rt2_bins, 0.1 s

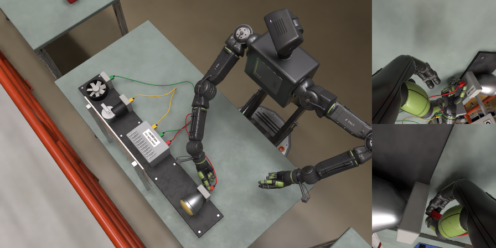R 604 181 56, 29 95 -11, -15 -6 -99, 5, tips 15 37 123, 22 55 124, 6 59 124, -10 43 56, -22 42 51. L 418 335 154, 76 -65 -6, 9 1 100, 25, tips 15 -27 125, 24 -67 125, 6 -67 125, -10 -40 66, -22 -39 59. Base. Camera 913 473 1787, -23 -33 -91, -77 64 -3

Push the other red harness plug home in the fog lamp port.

0 124 127 128 128 128 128 255 128 128 128 128 128 128 128 128 128 128 128 128 128 128 128 128 128 128 128 128 128 189 128 128 128 128 128 128 128 128 128 128 128 128 128 128 128 128 128 128
